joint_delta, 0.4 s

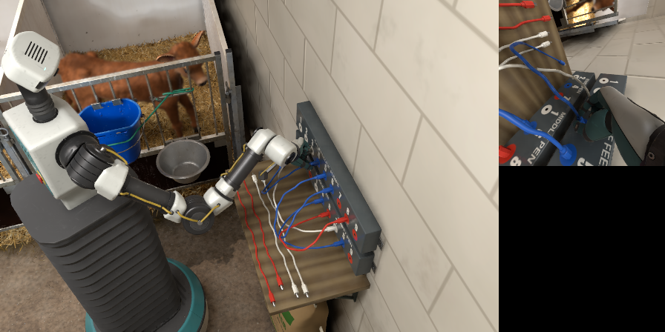R joints 35 32 89 44 -80 -81, 608 -418 209, 54 -40 -74, 42 89 -18, 2, tips 17 34 124, 17 59 125, 6 43 70, -10 41 63, -22 39 56. Torso joints 427. Base. Camera -162 -1123 1350, 40 54 -74, 76 -64 -5

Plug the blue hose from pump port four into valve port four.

R502506576488446588509t498494501i498506501m500500505r500500502l500500502 B500500500
